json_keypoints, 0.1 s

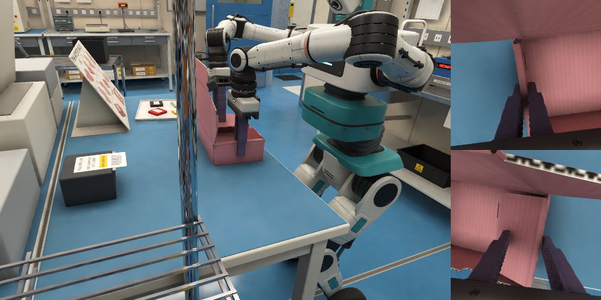R 457 -95 69, 0 21 -98, -2 -98 -21, 51. L 459 113 42, 0 0 -100, -2 -100 0, 9. Base. Camera 746 837 431, -28 -85 -45, -95 30 3
{"right": {"points": [457.9, -119.9, 186.3, 458.0, -60.7, 76.1, 456.9, -129.8, 61.6]}, "left": {"points": [458.8, 113.1, 162.3, 458.6, 99.0, 42.3, 459.3, 127.5, 42.3]}, "base": [0.0, 0.0, 0.000]}

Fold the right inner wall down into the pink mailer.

{"right": {"points": [458.8, -99.0, 175.0, 459.1, -58.9, 56.5, 458.0, -129.4, 53.7]}, "left": {"points": [458.8, 113.5, 155.3, 458.7, 100.4, 35.3, 459.3, 126.3, 35.3]}, "base": [0.0, -0.1, -0.001]}
